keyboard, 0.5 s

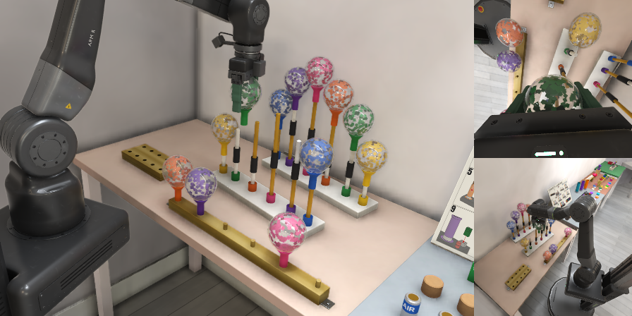R 36 369 1099, 0 100 0, 45 1 89, 80. Base. Camera 661, 2 43 90, 100 -4 0

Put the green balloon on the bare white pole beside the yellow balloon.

> a12 f1 w74 e2 x3
